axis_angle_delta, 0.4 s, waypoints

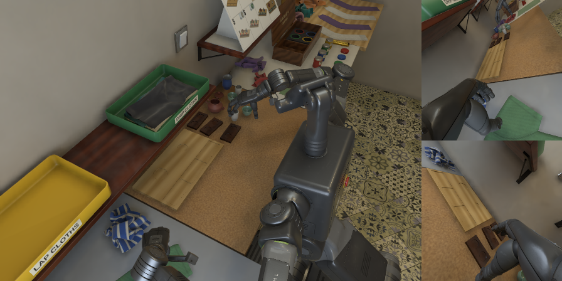R 399 -268 148, 12 1 -99, 90 43 11, 96, tips 15 -12 123, 21 103 125, 4 105 126, -12 106 122, -27 102 104. L 348 393 125, 6 -8 -99, -56 82 -10, 46, tips 15 -16 124, 21 -77 125, 4 -78 125, -13 -78 122, -28 -80 109. Base. Camera 13 690 1047, 35 -60 -72, -87 -49 0

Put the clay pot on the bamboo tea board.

right position: 2.2 -6.6 -4.7; rotation: -0.16 -0.13 0.98 27.2; thumb: 0.0 0.0 0.0; index: 0.0 0.3 -0.1; middle: 0.0 0.1 0.0; ring: 0.0 0.1 0.0; little: -0.1 0.2 -0.1
left position: 0.0 0.0 0.0; gripper: 4.6; thumb: 0.0 0.0 0.0; index: 0.0 0.0 0.0; middle: 0.0 0.0 0.0; ring: 0.0 0.0 0.0; little: 0.0 0.0 0.0
base: 0.0 0.0 0.0
